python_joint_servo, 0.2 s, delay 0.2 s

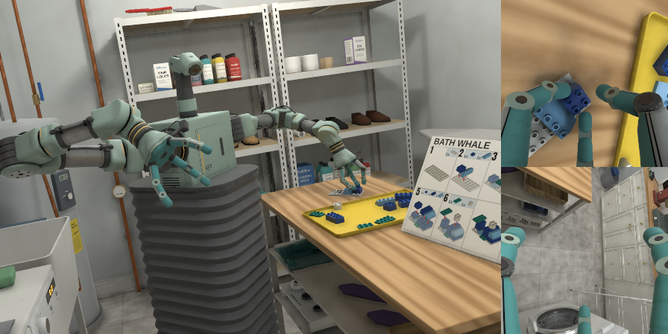R joints 72 117 -46 143 -109 66 -97, 338 -430 307, 78 1 -62, 29 -90 34, 142, tips 0 -82 147, 71 41 147, -71 41 147. L joints 96 89 -111 115 -126 62 12, 436 478 43, 44 -3 -90, 90 -6 44, 37, tips 0 24 147, 24 -13 146, -24 -13 146. Torso joints 364. Base. Camera 943 -1197 501, -50 85 -19, 87 48 -13
right.servo_j([1.255, 2.044, -0.802, 2.493, -1.904, 1.145, -1.687])
right.gripper.move(0.142)
right.move_thumb(0.000, -0.082, 0.147)
right.move_index(0.071, 0.041, 0.147)
right.move_middle(-0.071, 0.041, 0.147)
left.servo_j([1.681, 1.547, -1.934, 2.010, -2.194, 1.089, 0.213])
left.gripper.move(0.037)
left.move_thumb(0.000, 0.024, 0.147)
left.move_index(0.024, -0.013, 0.146)
left.move_middle(-0.024, -0.013, 0.146)
torso.move(0.364)
base.move(0.000, 0.000, 0.000)

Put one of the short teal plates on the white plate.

right.servo_j([1.256, 2.044, -0.803, 2.493, -1.903, 1.144, -1.688])
left.servo_j([1.707, 1.548, -1.902, 2.063, -2.239, 1.181, 0.273])
left.gripper.move(0.052)
left.move_thumb(0.000, 0.034, 0.147)
left.move_index(0.030, -0.017, 0.146)
left.move_middle(-0.029, -0.017, 0.146)
